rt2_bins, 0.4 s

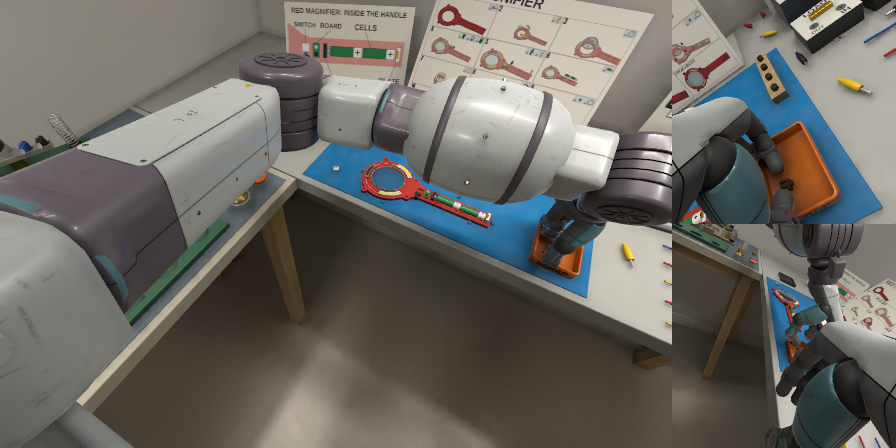R 541 -378 68, 1 19 -98, 39 90 18, 38, tips 21 29 153, 30 87 155, 6 87 154. L 657 -172 13, -16 2 -99, -99 4 16, 10, tips 24 -36 133, 26 -79 135, 9 -54 88. Base. Camera 208 34 499, 53 27 -80, 46 -89 0

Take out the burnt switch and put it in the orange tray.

0 128 128 128 128 128 128 174 128 128 128 128 128 128 128 128 128 128 128 130 128 128 128 228 128 128 128 128 128 128 128 129 130 128 128 128
